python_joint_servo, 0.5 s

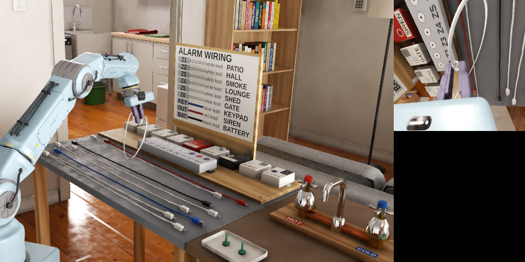R joints 8 48 9 50 -55 101 -88, 704 -111 923, -3 -29 -96, -84 53 -13, 11. Torso joints 356. Base. Camera -759 -726 1344, 93 25 -28, 27 -96 4
arm.servo_j([0.144, 0.837, 0.148, 0.870, -0.956, 1.771, -1.540])
arm.gripper.move(0.011)
torso.move(0.356)
base.move(0.000, 0.000, 0.000)

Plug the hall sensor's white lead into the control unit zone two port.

arm.servo_j([0.008, 0.854, 0.089, 0.954, -1.204, 1.595, -1.858])
arm.gripper.move(0.000)
